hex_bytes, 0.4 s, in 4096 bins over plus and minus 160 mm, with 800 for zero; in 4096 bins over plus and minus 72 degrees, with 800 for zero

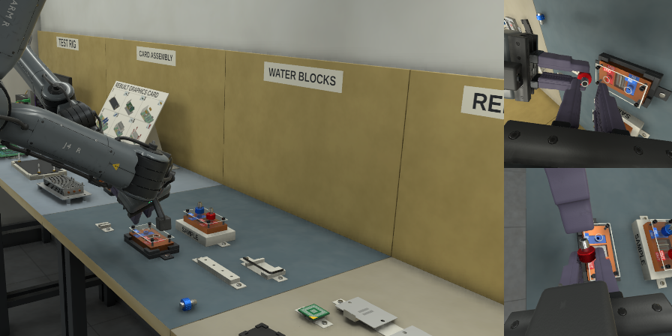R -227 407 1159, -23 69 69, 75 -33 58, 20. L -266 375 1191, 60 69 -40, -26 64 72, 22. Base. Camera 505, 1 25 97, 100 -3 0

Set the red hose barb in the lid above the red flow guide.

84E7F68397F08247FDFFF8037F68D382C7F0807FFF800800800
